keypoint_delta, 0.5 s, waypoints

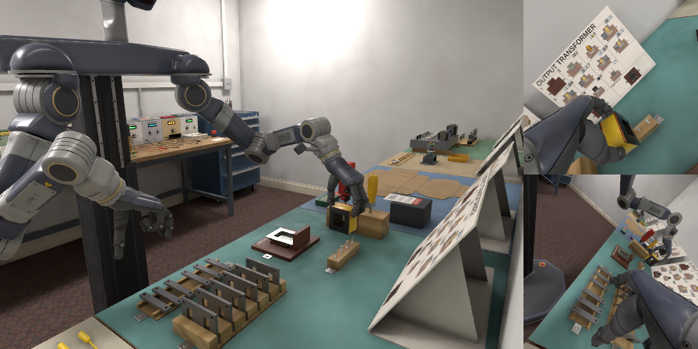R -253 314 660, 3 100 3, 61 -4 79, 96, tips 15 -9 124, 24 101 126, 6 102 125, -10 40 66, -21 39 59. L 220 332 883, 1 100 -1, -69 1 72, 57, tips 15 -9 125, 24 -81 126, 6 -81 125, -10 -41 57, -21 -41 52. Base. Camera 479, 0 25 97, 100 2 0

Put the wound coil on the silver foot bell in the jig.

R500500500503500503497501496t500500500i500501500m500501500r500500500l500500499 L390502561502499485492501516t502470495i499516498m500514497r499499499l500499499 B500500500
